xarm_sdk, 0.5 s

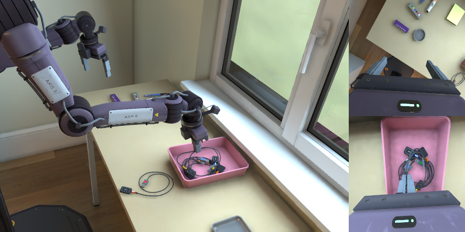R 585 -325 79, 23 -5 -97, -12 -99 2, 2. L 400 152 215, 15 -1 -99, 42 -90 8, 110. Base. Camera -10 -1004 822, 48 68 -56, 84 -54 7
right.set_servo_cartesian([584.5, -324.7, 79.1, 178.6, -13.8, -6.8])
right.set_gripper_position(14)
left.set_servo_cartesian([399.6, 151.8, 214.7, 175.5, -7.6, 25.5])
left.set_gripper_position(850)
base.move(0.0, 0.0, 0.0)

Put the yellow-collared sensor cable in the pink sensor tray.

right.set_servo_cartesian([586.6, -304.5, 33.8, 179.3, -13.7, -7.0])
right.set_gripper_position(246)
left.set_servo_cartesian([399.5, 151.4, 214.9, 175.5, -7.7, 25.5])
